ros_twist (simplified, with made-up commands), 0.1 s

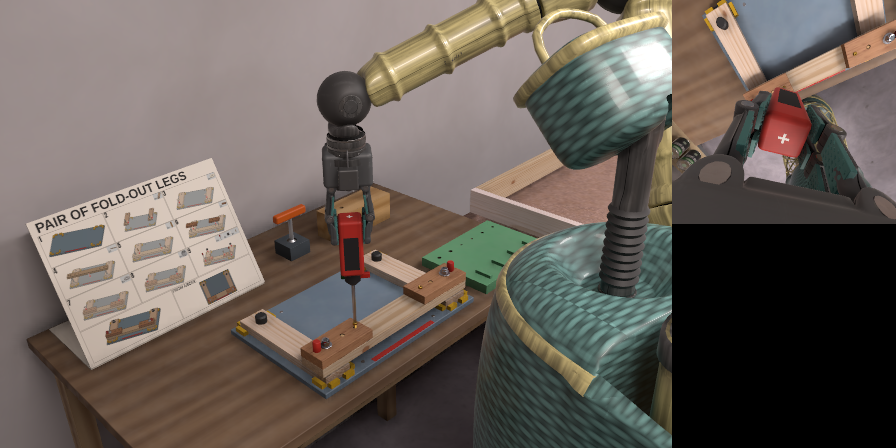R 534 75 279, 0 0 -100, -50 -86 -1, 42. Camera -418 644 862, 77 -44 -46, -52 -85 -5

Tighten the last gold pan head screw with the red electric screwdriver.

twist: {linear: {x: 0.003, y: -0.002, z: -0.003}, angular: {x: 0.00, y: 0.00, z: 0.00}}
gripper: {position: 0.032}
